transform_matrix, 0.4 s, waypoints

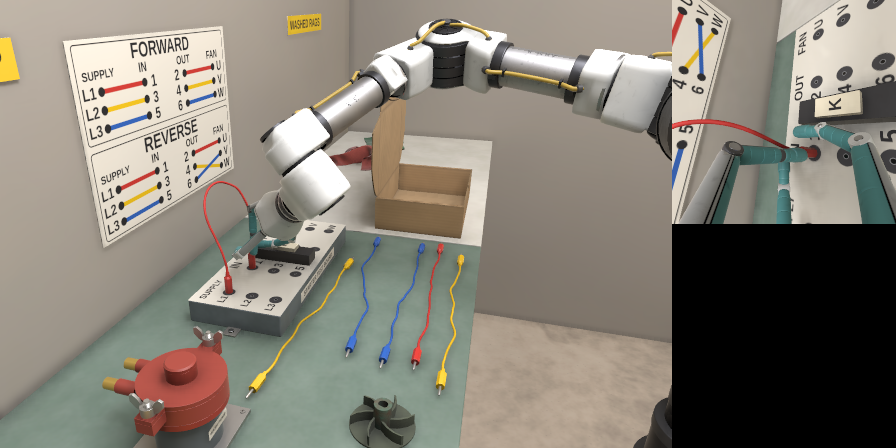R 735 -171 91, 65 -47 -60, -49 36 -80, 31, tips 0 25 184, 18 10 199, -18 10 199. Base. Camera 313 638 514, 27 -88 -40, -96 -29 0
matrix: -0.586 -0.488 0.647 0.735 -0.810 0.355 -0.466 -0.171 -0.002 -0.797 -0.604 0.091; gripper: 0.031; thumb: 0.000 0.025 0.184; index: 0.018 0.010 0.199; middle: -0.018 0.010 0.199
base: 0.000 0.000 0.000

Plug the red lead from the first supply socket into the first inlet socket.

matrix: -0.593 -0.494 0.636 0.705 -0.805 0.367 -0.465 -0.147 -0.004 -0.788 -0.615 0.117; gripper: 0.036; thumb: 0.000 0.032 0.180; index: 0.018 0.009 0.199
